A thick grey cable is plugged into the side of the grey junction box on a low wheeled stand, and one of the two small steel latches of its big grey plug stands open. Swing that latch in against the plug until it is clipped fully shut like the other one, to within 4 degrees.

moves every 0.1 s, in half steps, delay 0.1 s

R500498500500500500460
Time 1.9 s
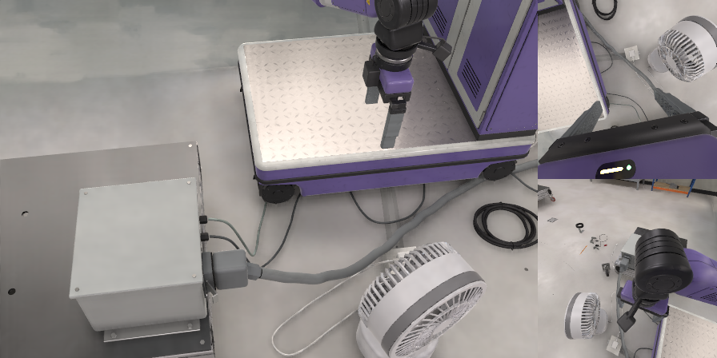C551 R556694440500600500513500401110e520650514

R492498493498502501460
R479498481496504501460
R463496463496506501460
R450496450494508502460
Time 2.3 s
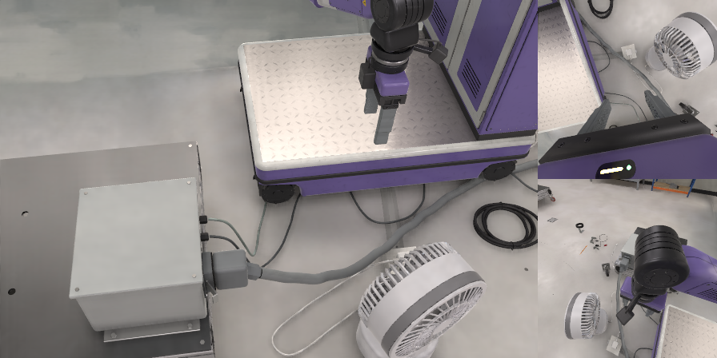C551 R552693436499600498510498401054e519649512

R438496439491510505460
R429496431490512503467
R426496426490514503500
R424496425488514504500
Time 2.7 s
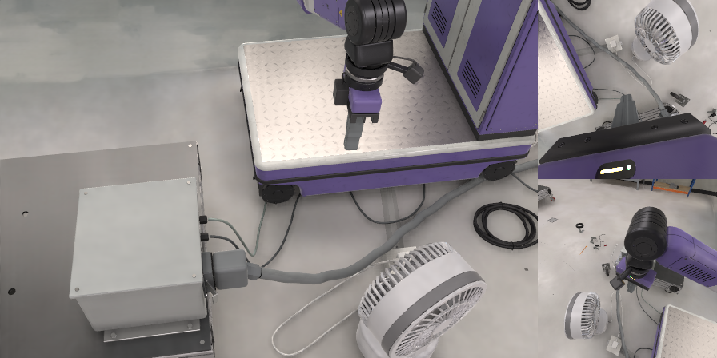C551 R537693421496600492501492400000e517647506

R424496425488512504500
R424496425488512504500
R426496426488514504500
R426494426488514504500
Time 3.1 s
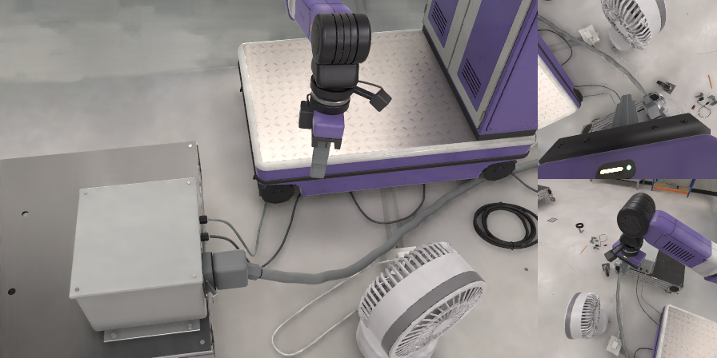C551 R520693404492598485492484402000e514644497

R424494425488512504500
R426494426488512504500
R426494426488514504500
R427494425488514504500
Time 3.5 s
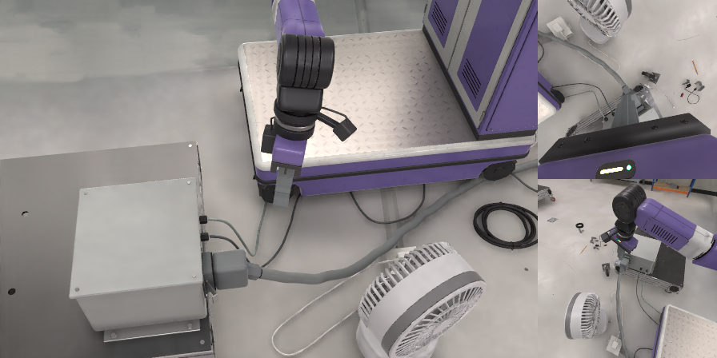C551 R503693387487597478483476404000e511638487

R427494425488512504500
R426494426488512504500
R429494431488512504500
R438494439488510504500
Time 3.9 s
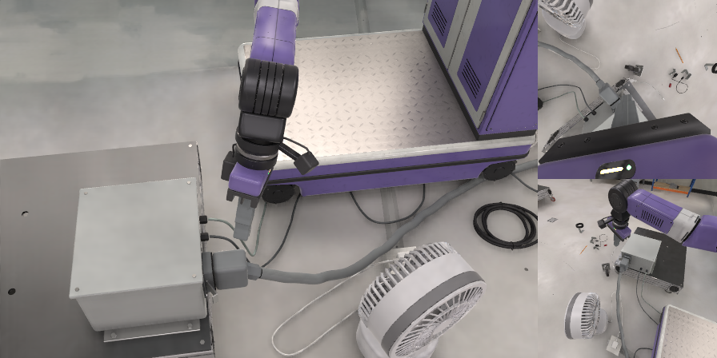C551 R489692373483595473475470408000e507631478

R453494451491508502500
R466494463494506502500
R477494478494504502500
R488496489
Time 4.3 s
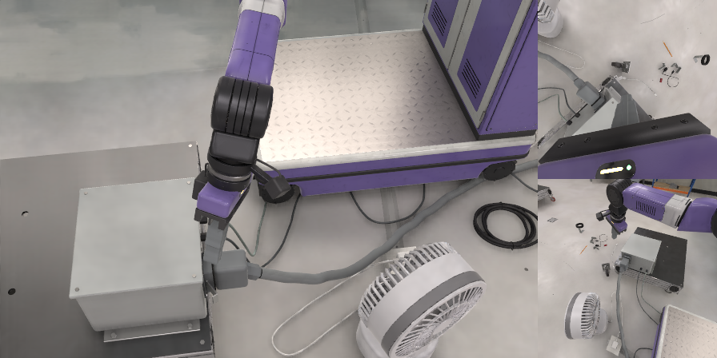C551 R479692363479593469471464411000e502621468

R496498495498502501500
hold
R500496500
hold
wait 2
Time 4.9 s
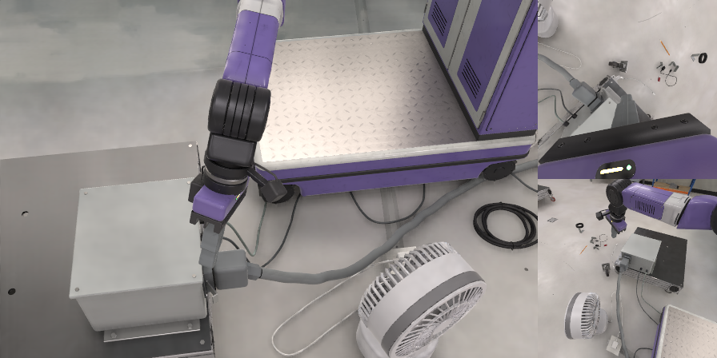C551 R478692362478592469470463412000e502620468

hold
R501494502
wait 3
R501500502
R501510502e506512498
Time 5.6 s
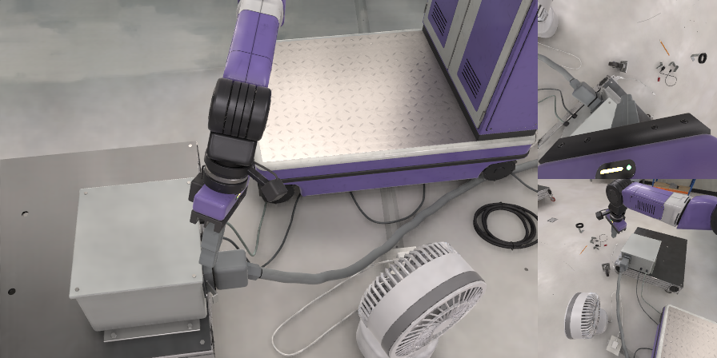C551 R478692362478592469470463412000e502620468

R500522500e504528499
R500536500e502540499
R498544501e500542500
R501548502e500540500
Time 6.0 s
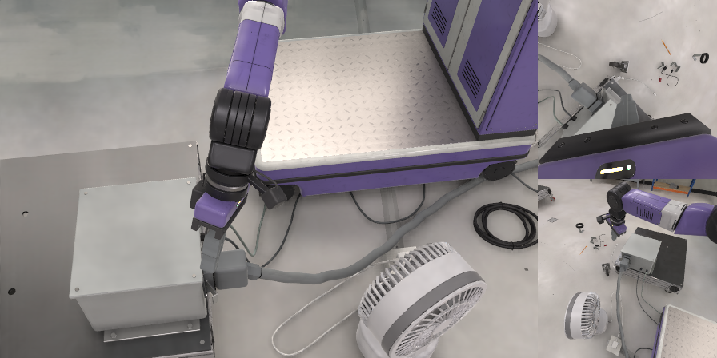C551 R478699362478593469470463412000e502628468

R501542502e499538498
R500536500e500538500
R500536500e500540500
R501536502e500542500
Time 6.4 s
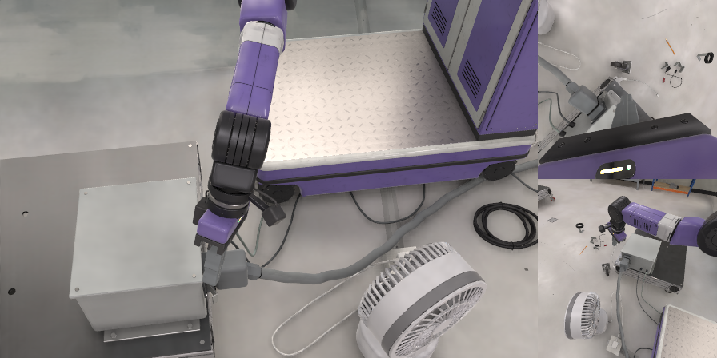C551 R478708362478592469470463412000e502634468

R500538503e500542500
R501538502e500540500
R501536502e500540500
R500534500e500540500
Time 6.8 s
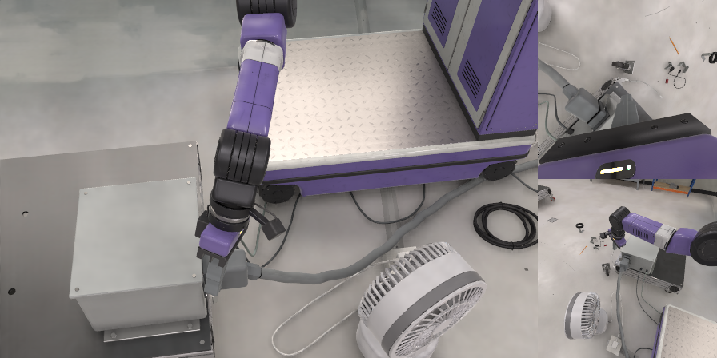C551 R478718362478592469470463412000e502645468

R500536500e500540500
R500532500e500542500
R498520501e501536502
Re501518502
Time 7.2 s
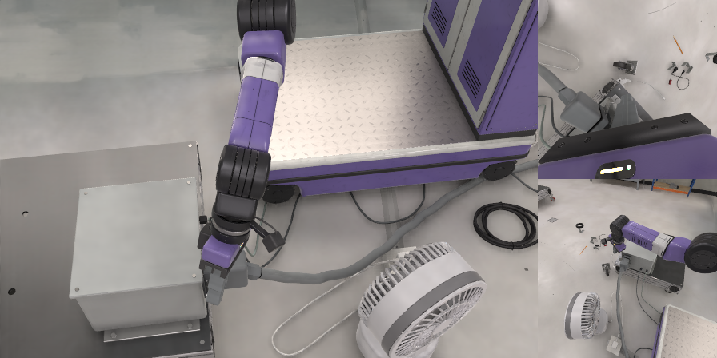C551 R478726362478593469470463412000e502654468

hold
R501498502
hold
hold
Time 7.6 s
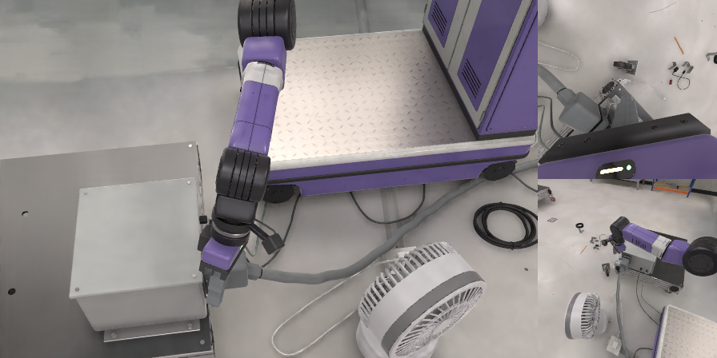C551 R478726362478592469470463412000e502655468

R495508507
R489518512
R484524515
R484528512
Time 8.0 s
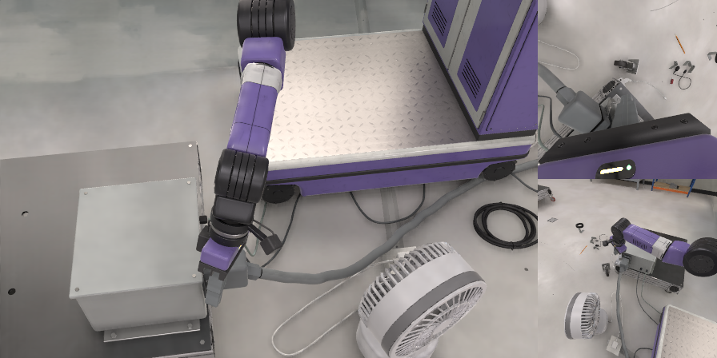C551 R476729364478592469470463412000e502657469

R489528506
R494524502
R498518504
R499514506
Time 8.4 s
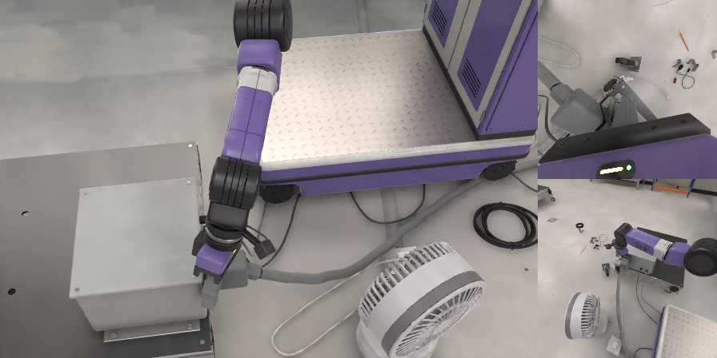C551 R474735365478593469470463412000e500656469

R502510506500498500500
R503508507503496500500
R509508511507492499500
R513506513511488501500
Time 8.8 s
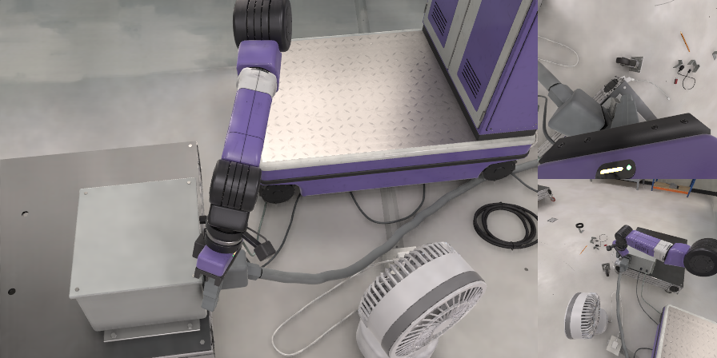C551 R475737365479593469472464411000e500656469

R515504516512484503500
R517502517514482502500
R516502520514480502500
R516500520514478502500
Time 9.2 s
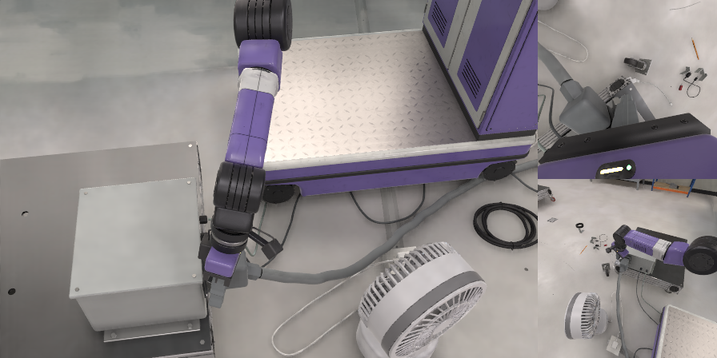C551 R478738368481595476484472405000e501654468

R512498518513480500500
R510496515512484498500
R506496513509488498500
R503496507504492499500
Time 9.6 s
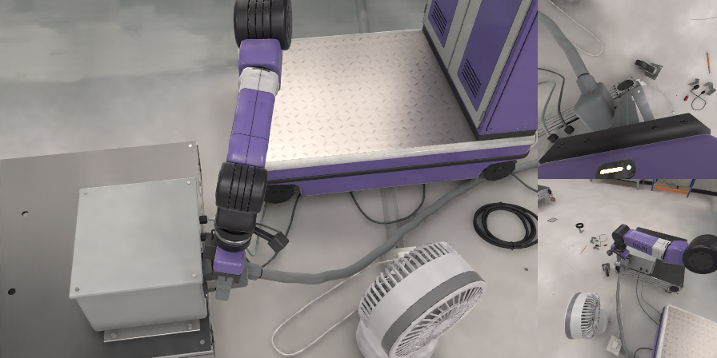C551 R481738372484597482496481402000e501654467

R502496506503496500500
hold
hold
R505482503
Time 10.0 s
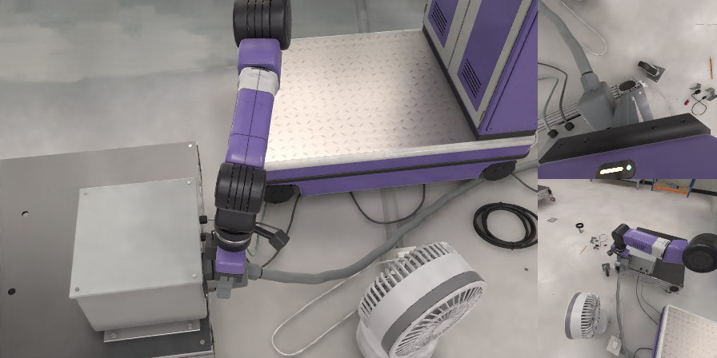C551 R481738372485597483500482402000e500653467

R510466503
R514442504
R517424505500500500540
R516412507500500500540
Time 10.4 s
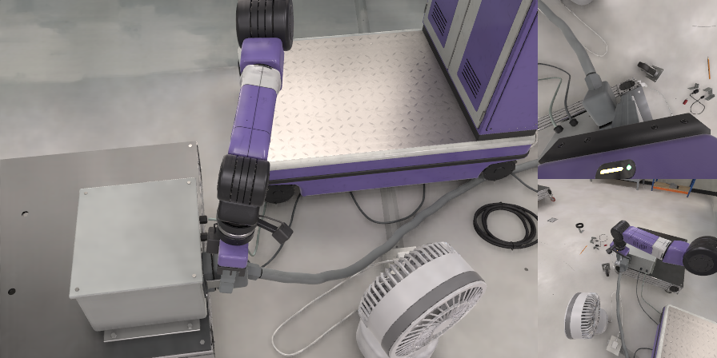C551 R483731372485597483500483402000e502655469

R516408510501500502540
R513416513503500500540
R512430511502500499540
R508454507500500500540
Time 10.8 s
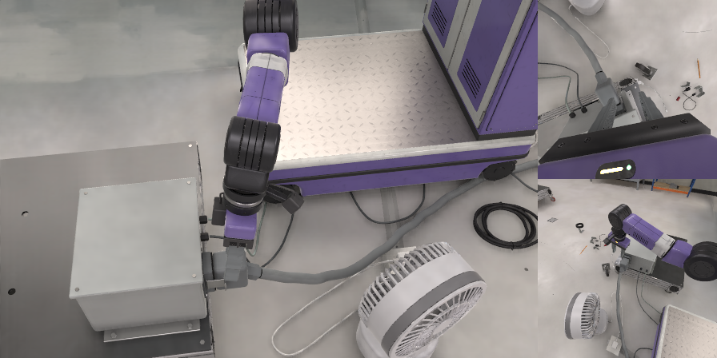C551 R486713375485597483500483401057e504658470

R504474505500500500533
hold
hold
hold
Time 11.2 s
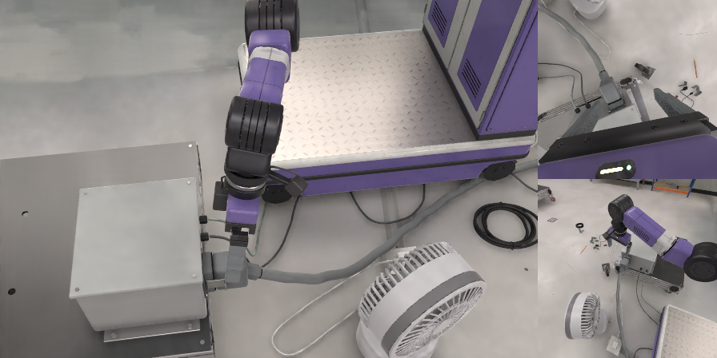C551 R487706376485597483500483402110e505658470

hold
R501496502
hold
hold
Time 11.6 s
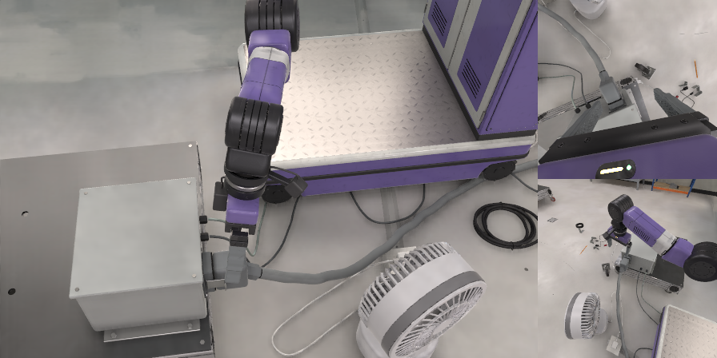C551 R487706376485597483500483401110e505658470

hold
hold
hold
hold
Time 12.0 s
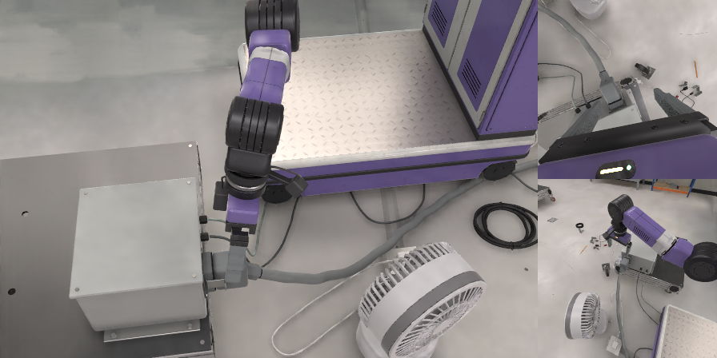C551 R487706376485597483500483401110e505658470

done
